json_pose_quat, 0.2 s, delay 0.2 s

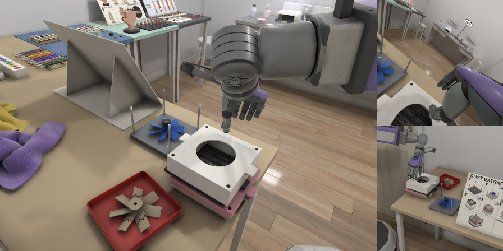R 523 75 916, 5 -7 -100, -2 -100 7, 47, tips 16 17 122, 21 78 123, 4 80 122, -12 82 120, -28 84 106. Base. Camera 391 517 1216, 40 -71 -58, -85 -52 5
{"arm": {"position": [0.523, 0.075, 0.916], "rotation": [0.036, 0.999, -0.008, 0.023], "gripper": 0.047, "thumb": [0.016, 0.017, 0.122], "index": [0.021, 0.078, 0.123], "middle": [0.004, 0.080, 0.122], "ring": [-0.012, 0.082, 0.120], "little": [-0.028, 0.084, 0.106]}, "base": [0.000, 0.000, 0.000]}

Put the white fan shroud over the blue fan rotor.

{"arm": {"gripper": 0.053, "thumb": [0.015, 0.014, 0.122], "index": [0.021, 0.082, 0.123], "middle": [0.004, 0.082, 0.123], "ring": [-0.012, 0.082, 0.119]}}
